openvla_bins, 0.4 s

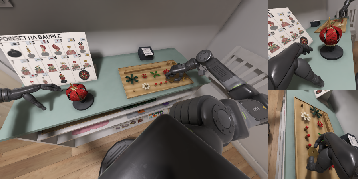R 269 -70 647, -7 59 80, -97 -24 10, 17, tips 17 24 107, 17 68 108, 7 44 68, -10 41 61, -22 40 55. L -445 50 484, 48 53 70, -48 82 -30, 96, tips 15 12 123, 21 -106 124, 4 -106 125, -13 -107 122, -28 -104 102. Base. Head -43 49. Camera 1308, 7 -60 -80

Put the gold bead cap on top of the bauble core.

75 116 85 125 128 133 37 128 128 128 128 128 128 128 128 128 128 128 128 128 128 128 128 128 128 128 128 128 255 128 128 128 128 128 128 128 128 128 128 128 128 128 128 128 128 128 128 128 128
